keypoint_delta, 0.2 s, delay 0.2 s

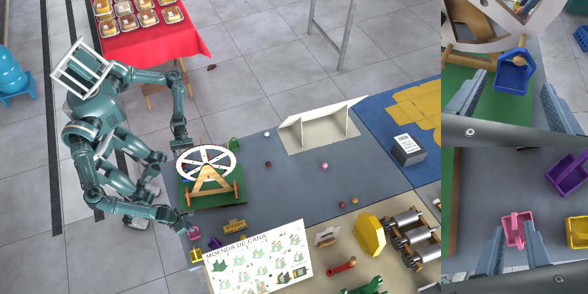R -275 1545 736, 39 91 16, 38 0 -93, 24. L -304 1462 1028, 10 59 -80, -99 0 -12, 68. Base. Camera 1631, -7 79 61, 100 9 0

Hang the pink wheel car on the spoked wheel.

R505513503500499499500499499 L500499500 B500500500
